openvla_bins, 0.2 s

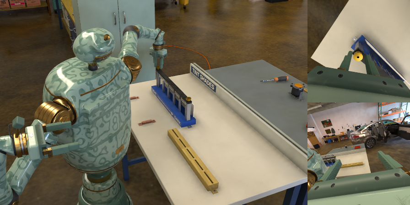R -245 96 918, 92 -16 37, 40 43 -81, 110. L 31 -243 2056, 2 86 52, 78 31 -54, 39. Base. Camera 1025, -2 -86 -51

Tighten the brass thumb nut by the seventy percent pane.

128 128 128 128 128 128 255 128 128 128 126 53 82 89 128 128 128
